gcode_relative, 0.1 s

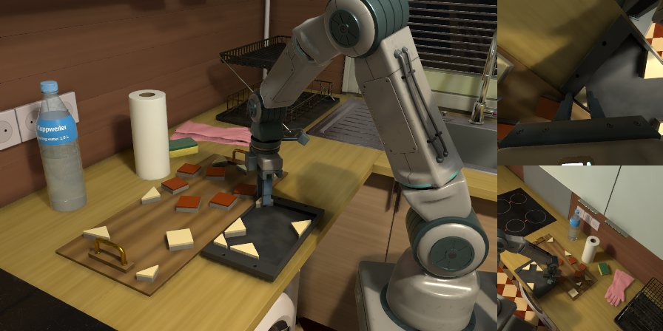R 387 -264 36, 0 0 -100, -39 92 0, 28. Base. Camera 320 667 559, 10 -90 -43, -99 -12 2

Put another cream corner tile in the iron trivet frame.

G91 G1 X0.0 Y0.0 Z0.0 A0.0 B0.0 C0.0 S37.4
